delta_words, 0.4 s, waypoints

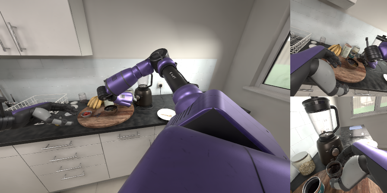R -188 466 908, -10 71 70, 99 -1 15, 74, tips 26 30 218, 41 131 219, 11 129 219, -18 75 98, -39 73 89. L -476 388 522, 76 56 34, 41 0 -91, 99, tips 27 -19 218, 42 -144 220, 11 -145 220, -17 -70 116, -37 -68 104. Camera 570, 0 41 91, 100 -1 0

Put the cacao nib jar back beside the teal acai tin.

R left 5 down 22 away 23 tipaway 1 tipleft 1 close 15t502515499i499490499m500495499r500501500l501500500 L right 0 tipaway 0 open 1t500500500i500500500m500500500r500500500l500500500
